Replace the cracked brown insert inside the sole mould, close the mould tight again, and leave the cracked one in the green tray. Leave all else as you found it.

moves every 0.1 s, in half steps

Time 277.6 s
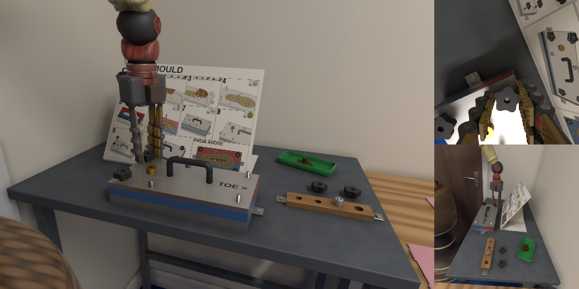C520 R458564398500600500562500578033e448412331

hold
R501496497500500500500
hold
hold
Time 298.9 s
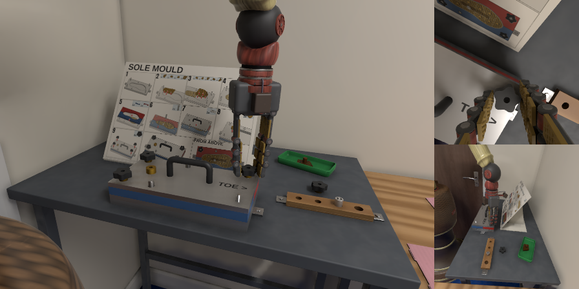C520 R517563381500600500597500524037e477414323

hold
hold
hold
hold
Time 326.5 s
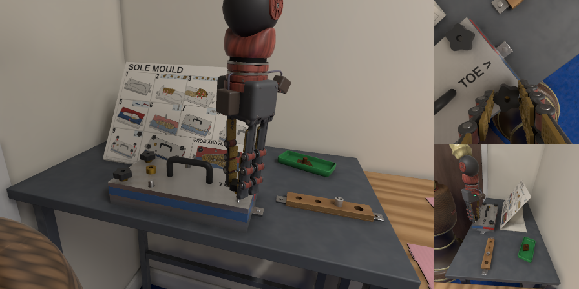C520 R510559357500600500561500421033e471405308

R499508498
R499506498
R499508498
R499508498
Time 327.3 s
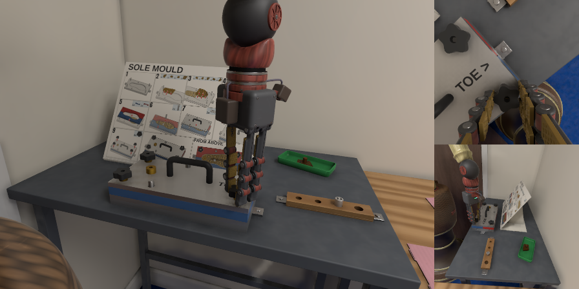C520 R510562357499600500558500419033e472406310

R499500498500610500500
R501500497500610500500
R501500497500612500500
R501500497500612500500
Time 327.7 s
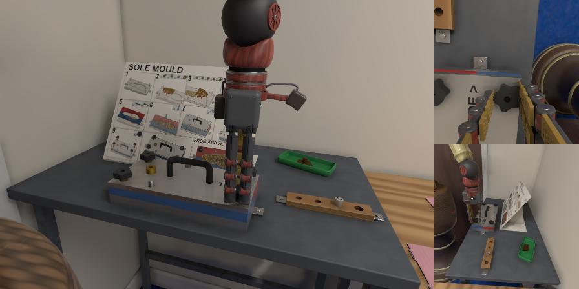C520 R510562357500600500482500402033e472406310

R501500497500612500500
R501500497501612502500
R499498496501612502500
R499498496500612500500
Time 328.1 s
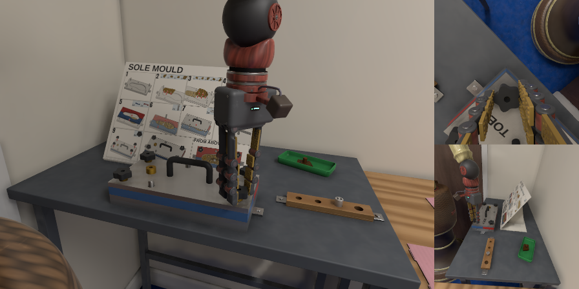C520 R510562357500600500410500455033e472406310

R499498496500612500500
R499498496500614500500
R498498497500612500500
R498498497501612502500
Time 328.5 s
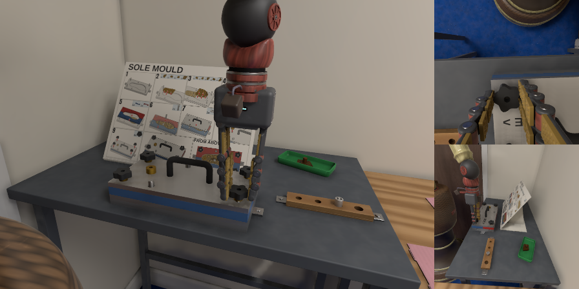C520 R510562357500600500407500537033e472406310

R498498497501612502500
R498498497500610500500
R498498497500610500500
R498498497503612501500
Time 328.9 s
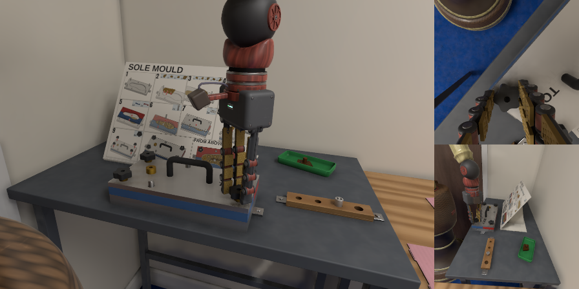C520 R510562357500600499455501589033e472406310

R498498497503612501500
R498498497501610502500
R499498498500610500500
R499498498500612500500
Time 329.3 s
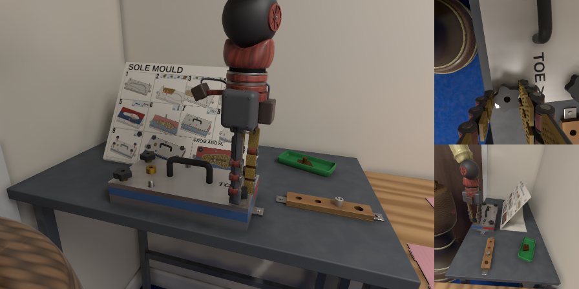C520 R510562357500600499545500589033e472406310

R499498498502612499500
R499498498502610499500
R499498498501610502500
R499496498502610499500
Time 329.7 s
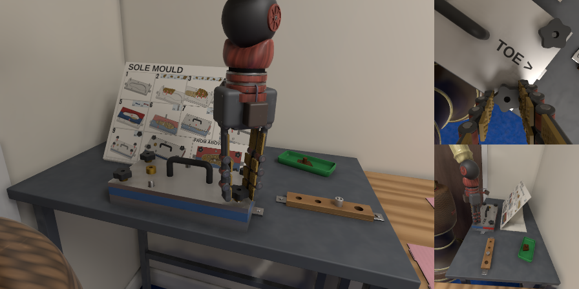C520 R510562357500600500596500527033e472407310

R499496498502612499500
R499496498500604500511
R499496498500568500500
R499496498500528500500
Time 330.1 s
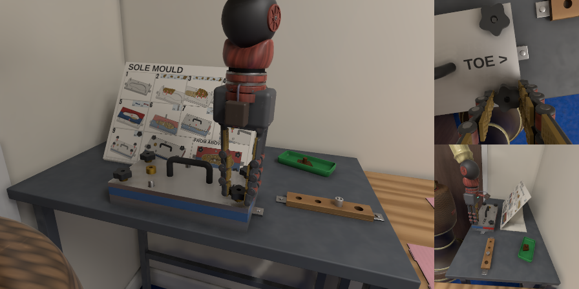C520 R510562357500600500591500459033e472407310

hold
hold
hold
hold
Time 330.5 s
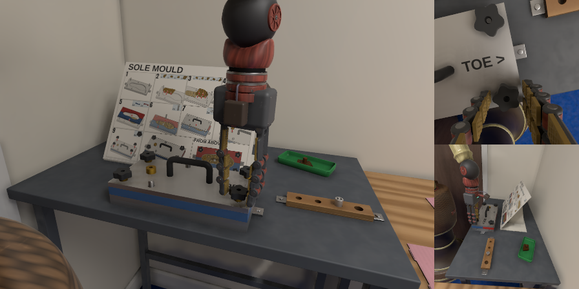C520 R510562357500600500590500456044e472406310

hold
hold
R499498498500456500500
R499498498500412500500
R499496498502394499500
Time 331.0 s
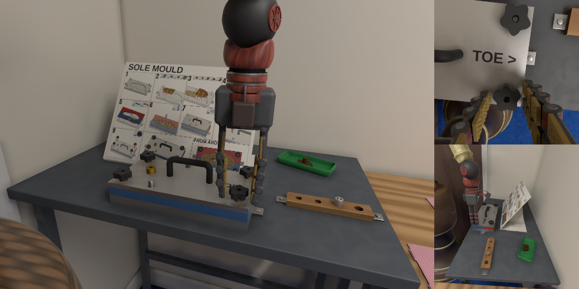C520 R510563357500600500600500497044e472407310

R499496498502392499500
R498496497500392500500
R498496497499392498500
R499496498499392498500
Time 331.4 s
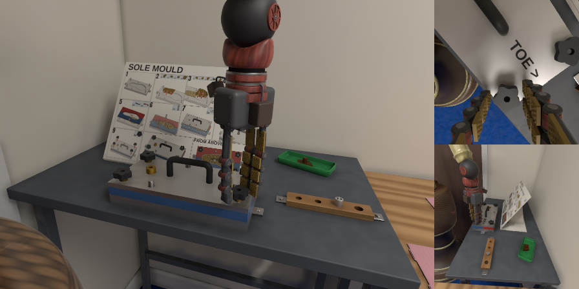C520 R510562357500600500578500563044e472406310

R499498498500392500500
R499498498500392500500
R499498498500392500500
R499496498499392498500
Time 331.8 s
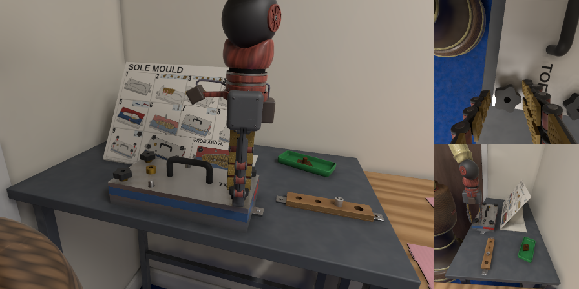C520 R510563357500600500498500600044e472406310

R499496498499392498500
R499496498500392500500
R499498498500392500500
R499498498500392500500
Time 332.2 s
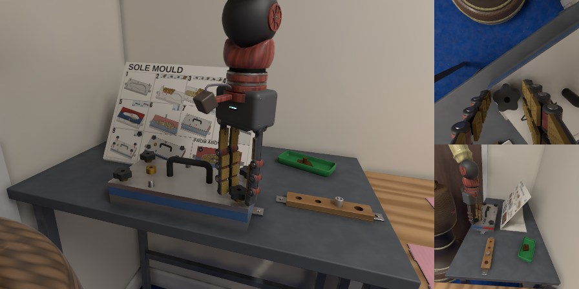C520 R510562357500600500434500575044e472406310

R499496498499392498500
R499496498499392498500
R499496498500392500500
R499498498500394500500
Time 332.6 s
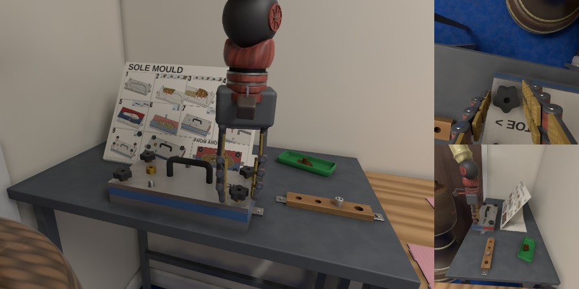C520 R510562357500600500400500494044e472406310

R499498498500394500500
R497498499499392498500
R497496499501392497500
R497496499502392499500
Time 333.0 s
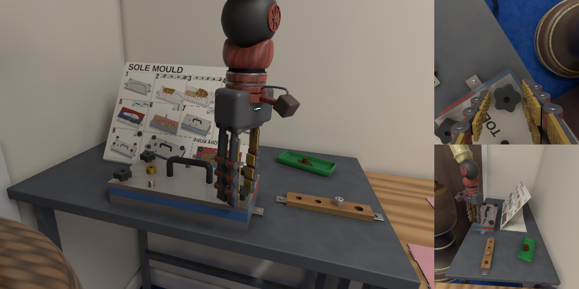C520 R510562357500600500435500424044e472406310

R499496498500392500500
R499496498500392500500
R499498498500392500479
R499498498499392498500
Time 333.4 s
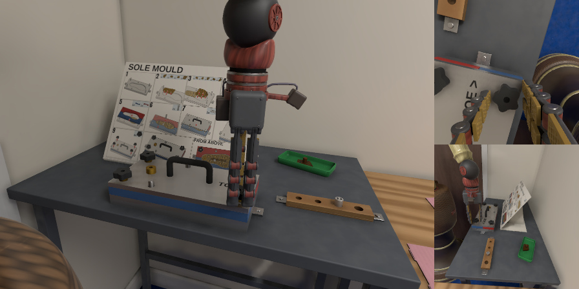C520 R510563357500600500511500401044e472406310

R499496498499400498500
R497496499500438500500
R498496497500478500500
hold
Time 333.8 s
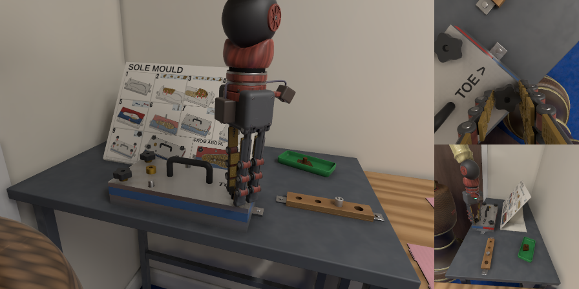C520 R510562357500600500547500412034e472406310

hold
hold
hold
R498498497500546500500
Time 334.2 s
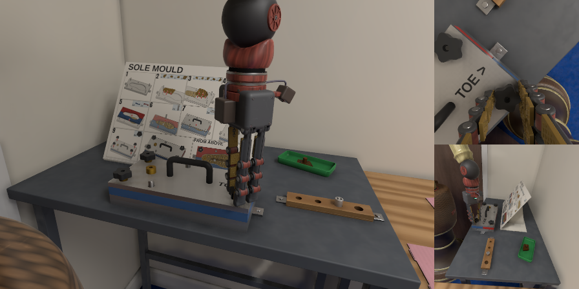C520 R510562357500600500544500410033e472406310

R498498497500592500500
R498498497501612502500
R498498497501614502500
R498498497501614502500
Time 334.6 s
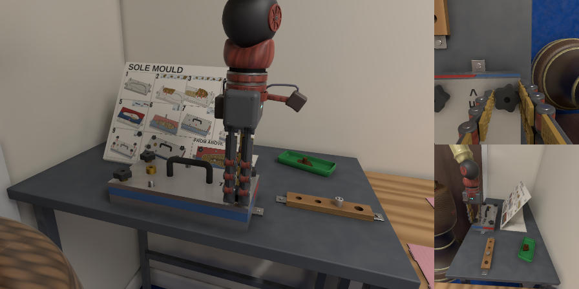C520 R510562357500600500474500403033e472406310

R498498497500612500500
R498498497500612500500
R498498497502612499500
R498498497502612499500
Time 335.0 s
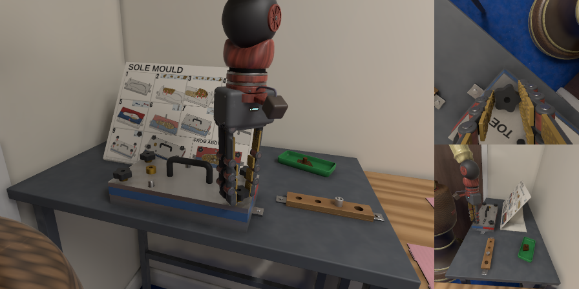C520 R510562357500600500407500464033e472406310

R498498497503610501500
R499498498503610501500
R499498498500612500500
R499498498500612500500
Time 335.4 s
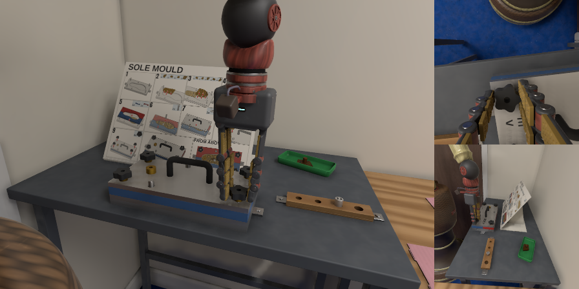C520 R510563357500600500406500535033e472406310

R499498498500612500500
R499498498501612502500
R499498498501612502500
R499498498500612500500
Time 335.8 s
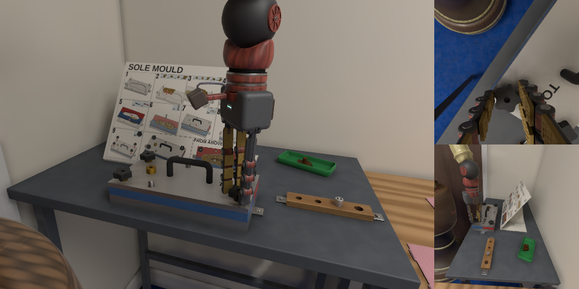C520 R510563357500600500473500596033e472407310

R499498498502612499500
R499498498502610499500
R499496498500610500500
R499496498503612501500
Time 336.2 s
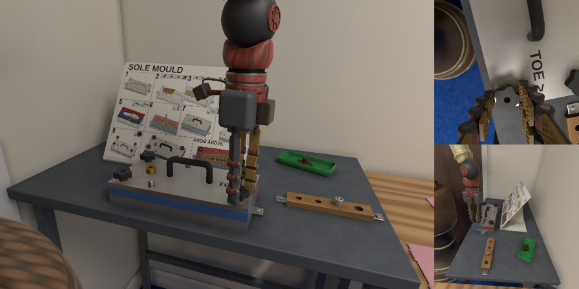C520 R510563357500600499553501585033e472407310

R499496498502612499500
R499496498500612500500
R501496497500604500511
R501496497500568500500
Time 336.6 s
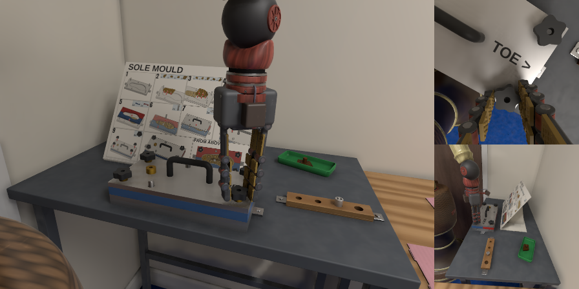C520 R510563357500600500597500524033e472407310

R501496497502528499500
R501496497500508500500
hold
hold
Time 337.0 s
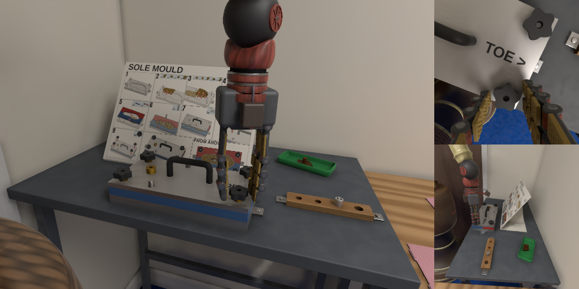C520 R510563357499600500599501517044e472407310

R497498499
hold
hold
hold
R499496498502452499500
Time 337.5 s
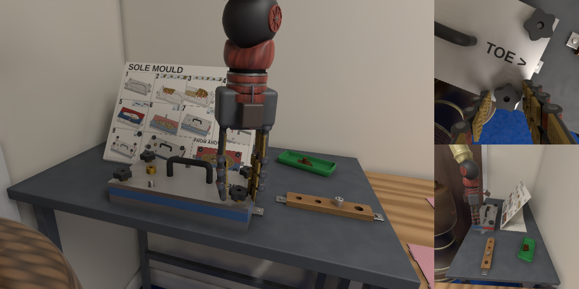C520 R510563357500600500598500521044e472407310

R499496498502406499500
R499498498499390498500
R499498498499388498500
R497498499500388500500
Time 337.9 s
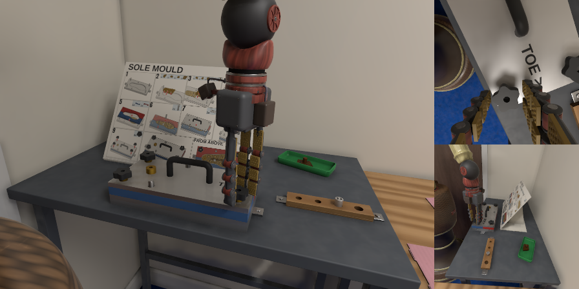C520 R510563357500600500551500586044e472407310

R499496498500388500500
R499496498500388500500
R499496498499388498500
R499498498499388498500
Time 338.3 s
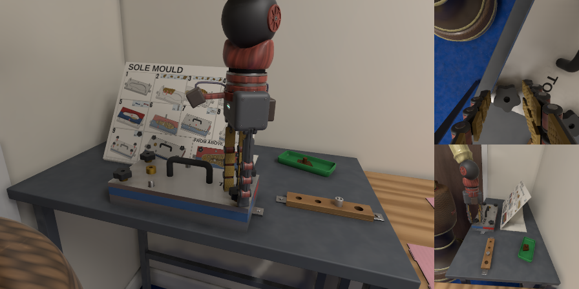C520 R510563357500600500480500598044e472407310

R499498498500388500500
R499496498500388500500
R499496498499388498500
R499496498499388498500
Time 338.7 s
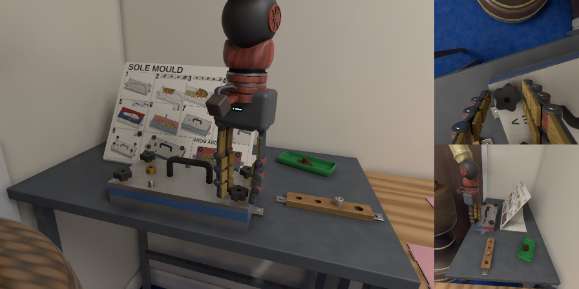C520 R510563357500600500409500542044e472406310

R499498498500388500500
R499498498500388500500
R499496498500390500500
R497496499499390498500
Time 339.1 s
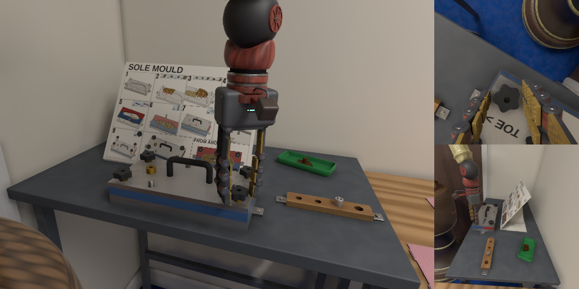C520 R510563357500600500408500461044e473407310

R499496498499388498500
R496498498500388500500
R499498498500388500500
R499498498500388500500
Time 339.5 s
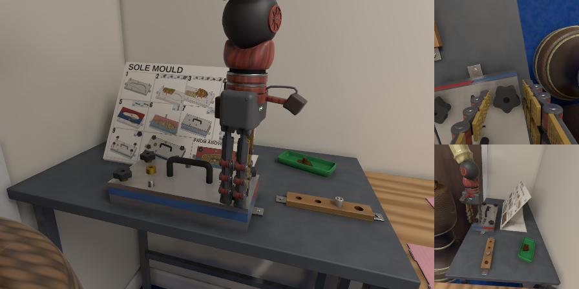C520 R510563357500600500468500405044e473407310

R499496498500388500479
R497496499502388499500
R497496499502396499500
R498496497500434500500
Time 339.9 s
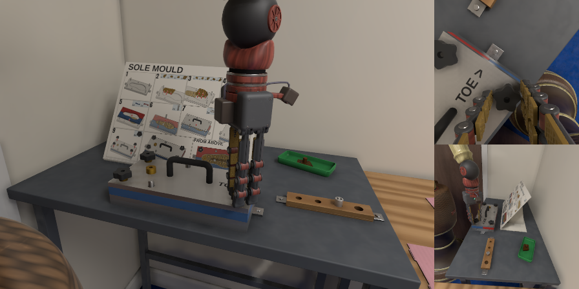C520 R510563357500600500543500410036e472407310

hold
hold
hold
hold
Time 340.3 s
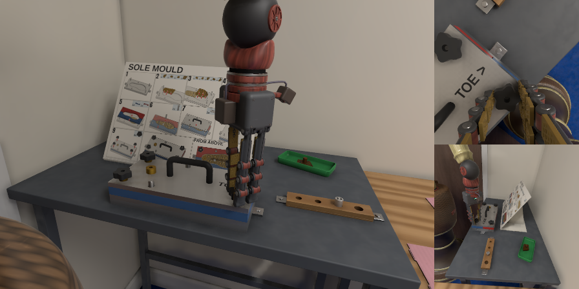C520 R510563357499600500547500412033e472407310

hold
R499498498500546500500
R499498498500592500500
R501498497500610500500
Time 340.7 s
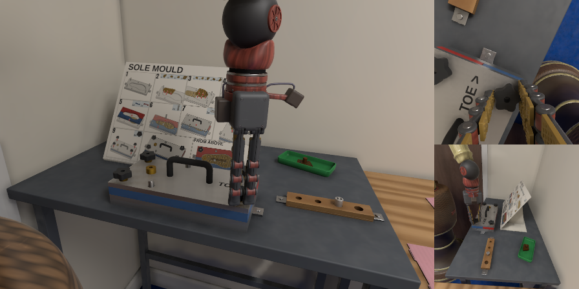C520 R510563357500600500515500401033e472407310

R501498497500612500500
R499498496500612500500
R498498497500612500500
R498498497500612500500
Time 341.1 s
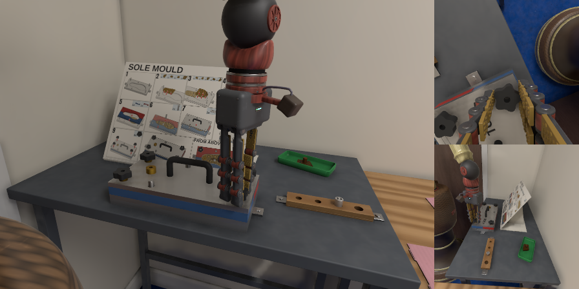C520 R510563357500600500429500429033e472407310

R498498497501612502500
R498498497501610502500
R498498497500610500500
R498498497500612500500
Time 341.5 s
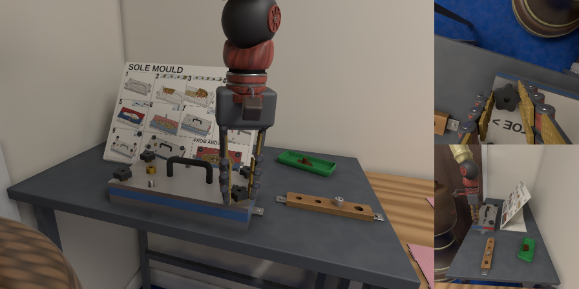C520 R510563357500600500400500504033e472407310

R498498497501612502500
R498498497501612502500
R499498498500612500500
R499498498500612500500
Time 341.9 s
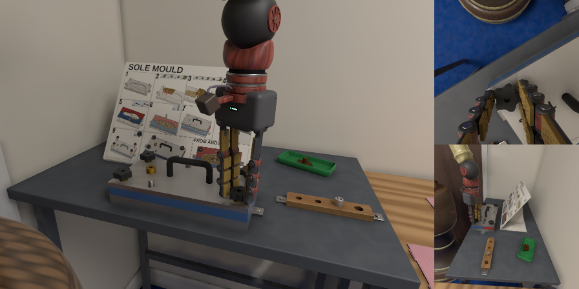C520 R510563357500600500436500577033e472407310

R499498498501612502500
R499498498500612500500
R499498498502612499500
R499496498502610499500
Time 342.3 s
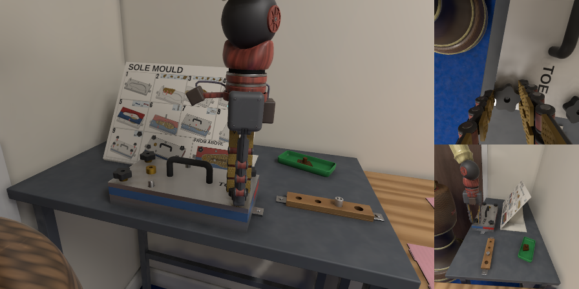C520 R510563357500600499514501599033e472407310

R499496498502610499500
R499496498503612501500
R499496498503612501500
R499496498502612499500
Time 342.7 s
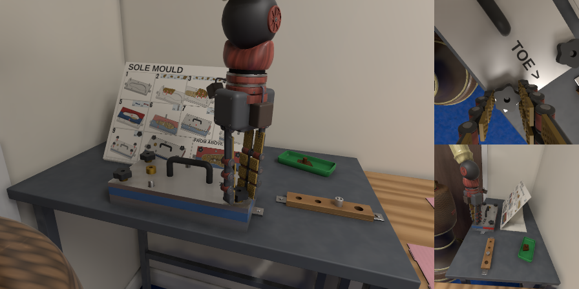C520 R510563357500600500583500556033e472407310

R499496498500604500511
R499496498500568500500
R499496498502528499500
hold
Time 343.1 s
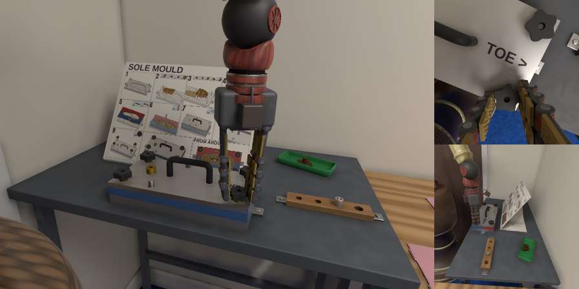C520 R510563357500600500598500518033e472407310

R499496498500502500500
hold
hold
R499498498
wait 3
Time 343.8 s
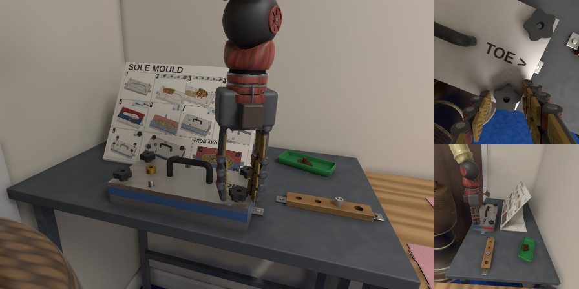C520 R510563357500600500599500517044e473407310

R499496498500452500500
R499496498500406500500
R499498498502390499500
R499498498502388499500
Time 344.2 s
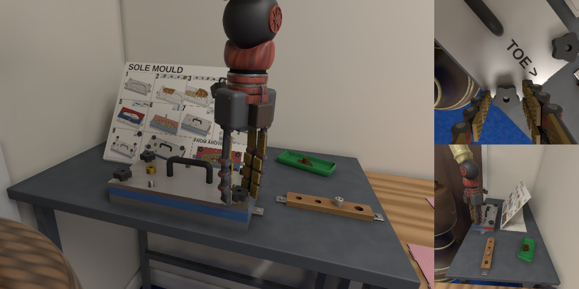C520 R510563357500600500575500566044e473407310

R498496497499388498500
R499496498499388498500
R497496499500388500500
R499498498500388500500
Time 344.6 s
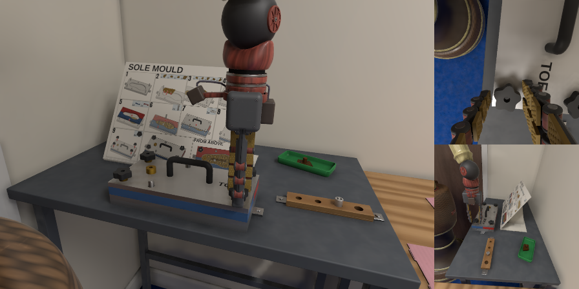C520 R510563357500600500501500600044e472407310

R499498498499388498500
R499498498499388498500
R499496498500388500500
R499496498500388500500
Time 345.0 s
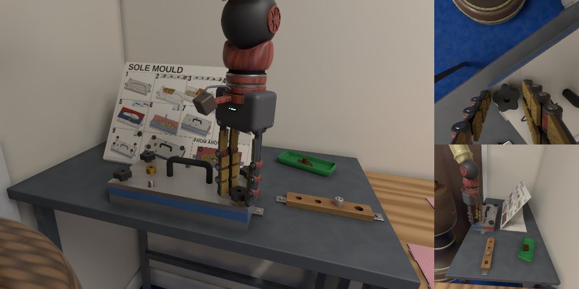C520 R510563357500600500426500568044e472407310

R499496498500388500500
R499496498499388498500
R499498498499390498500
R497498499500390500500
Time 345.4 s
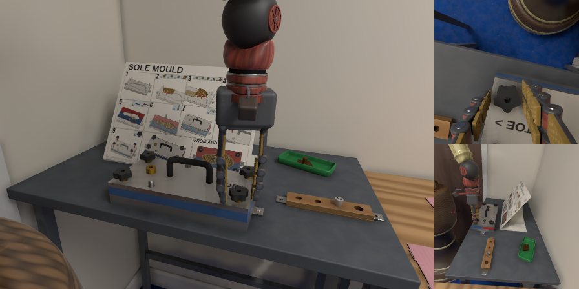C520 R510563357500600500400500491044e472407310

R497496499500388500500
R499496498500388500500
R499496498500388500500
R499498498502388499500
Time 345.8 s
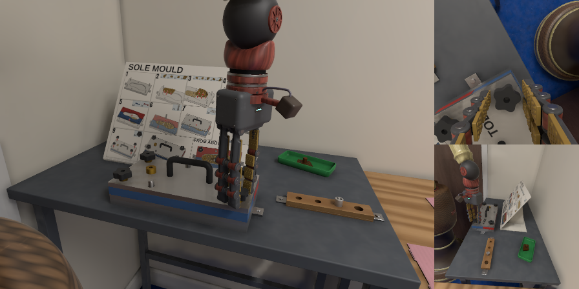C520 R510563357499600500432499427044e473407310

R499498498502388499500
R498496497499388498479
R499496498499388498500
R497496499500396500500
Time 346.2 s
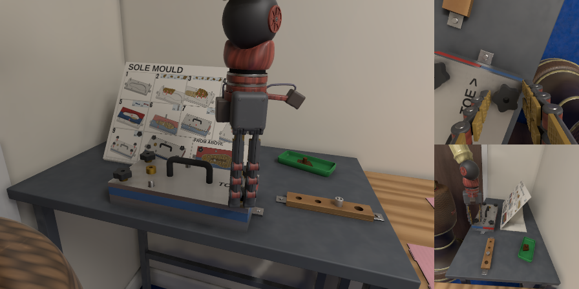C520 R510563357500600500509500400044e473407310

R497498499500434500500
hold
hold
R498496497
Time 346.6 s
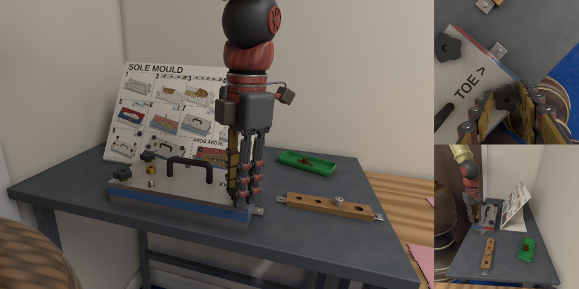C520 R510563357500600500547500412034e473407310

hold
hold
R498496497500546500500
R498496497500592500500
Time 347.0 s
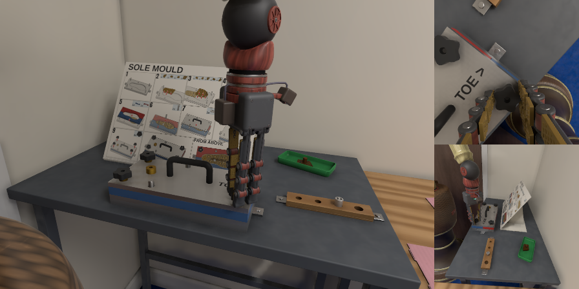C520 R510563357500600500535500406033e472407310

R498496497500610500500
R498496497500612500500
R498496497501614502500
R498496497501614502500
